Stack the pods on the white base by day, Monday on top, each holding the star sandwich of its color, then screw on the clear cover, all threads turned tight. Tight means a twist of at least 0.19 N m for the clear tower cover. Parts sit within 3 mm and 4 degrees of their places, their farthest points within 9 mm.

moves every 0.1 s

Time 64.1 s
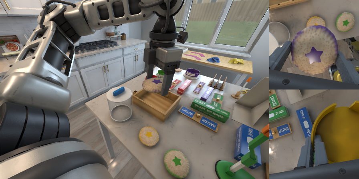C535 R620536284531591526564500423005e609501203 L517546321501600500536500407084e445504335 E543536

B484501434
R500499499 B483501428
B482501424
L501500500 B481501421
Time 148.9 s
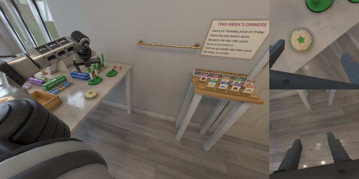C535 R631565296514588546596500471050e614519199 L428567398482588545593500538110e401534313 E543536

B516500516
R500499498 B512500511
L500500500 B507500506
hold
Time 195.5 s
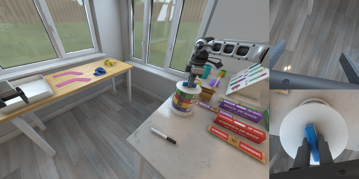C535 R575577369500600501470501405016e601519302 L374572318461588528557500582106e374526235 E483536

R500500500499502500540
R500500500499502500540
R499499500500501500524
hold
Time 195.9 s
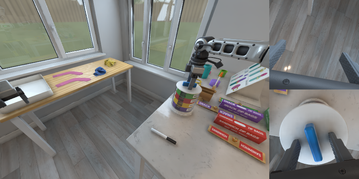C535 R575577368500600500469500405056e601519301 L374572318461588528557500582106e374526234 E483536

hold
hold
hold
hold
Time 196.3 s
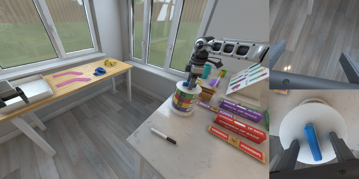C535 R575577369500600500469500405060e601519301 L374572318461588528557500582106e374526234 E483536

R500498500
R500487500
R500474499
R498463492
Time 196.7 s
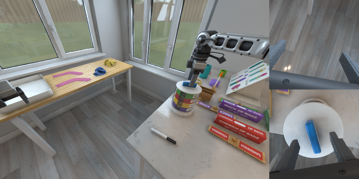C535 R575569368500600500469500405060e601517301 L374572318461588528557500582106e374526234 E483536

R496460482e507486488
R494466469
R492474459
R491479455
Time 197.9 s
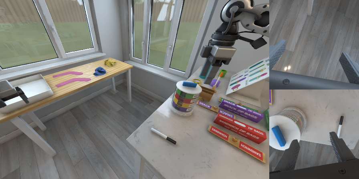C535 R569549339500600500469500405060e613517286 L374572318461588528557500582106e374526234 E483536

hold
hold
hold
hold
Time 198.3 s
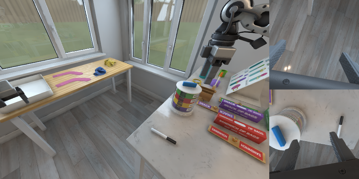C535 R569549339500600500469500405060e613517286 L374572318461588528557500582106e374526234 E483536

hold
hold
hold
hold
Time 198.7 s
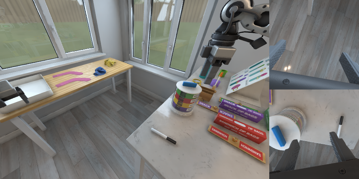C535 R569549339500600500469500405060e613517286 L374572318461588528557500582106e374526234 E483536

done
